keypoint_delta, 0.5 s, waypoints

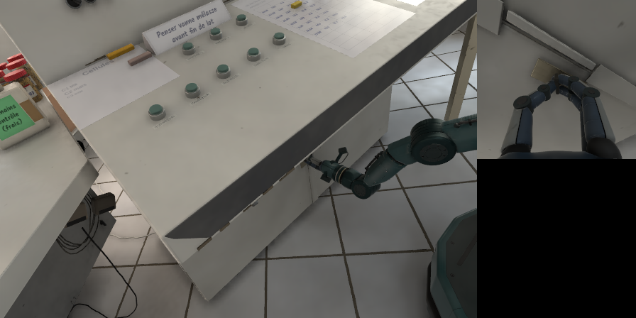R 83 690 781, -64 0 77, 41 85 34, 0, tips 0 -6 121, 10 7 123, -10 8 123. Camera 1025, -16 62 77, 97 25 0

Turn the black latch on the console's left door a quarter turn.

R501500500509498507491504492t500529479i500476486m500475486
